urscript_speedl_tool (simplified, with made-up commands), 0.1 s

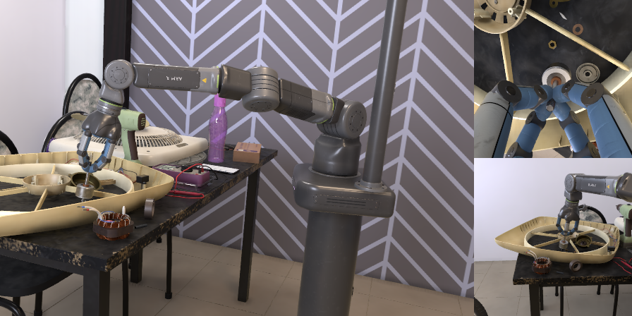R -354 310 1207, -27 96 -5, 84 21 -50, 1, tips 0 -10 144, 9 0 144, -1 7 143, -8 1 143. Camera 426, 2 21 98, 100 -8 0

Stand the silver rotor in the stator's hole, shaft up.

speedl(in_tool([0.003, 0.001, -0.017, 0.00, 0.00, 0.00]), a=5)
rq_move(255)
set_thumb([0.000, 0.000, 0.000])
set_index([0.000, 0.000, 0.000])
set_middle([0.000, 0.000, 0.000])
set_ring([0.000, 0.000, 0.000])
